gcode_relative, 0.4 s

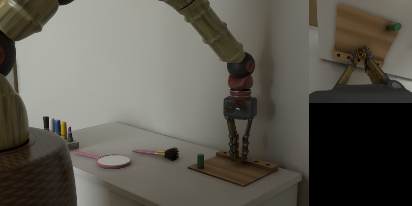R 754 -125 42, 1 -1 -100, -31 95 -1, 15. Base. Camera -308 -874 477, 67 71 -21, 73 -69 -1

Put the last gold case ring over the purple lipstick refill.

G91 G1 X-21.3 Y40.8 Z68.3 A0.0 B0.2 C3.7 S8.8
